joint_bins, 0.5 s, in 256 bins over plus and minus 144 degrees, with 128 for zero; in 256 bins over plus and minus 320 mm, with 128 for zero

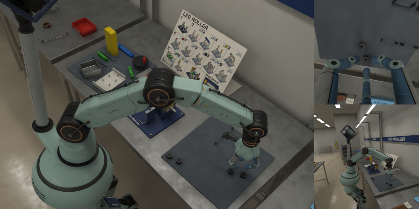R joints 49 45 65 7 65 -36, 402 -474 945, 0 0 -100, 96 -26 0, 30, tips 0 -27 145, 18 11 145, -18 11 145. Torso joints 257. Base. Camera -294 -781 2076, 43 50 -75, 76 -65 0

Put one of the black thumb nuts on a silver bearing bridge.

129 132 123 128 129 124 67 128 126 129 132 131 130 124 130 130 128 128 128 128
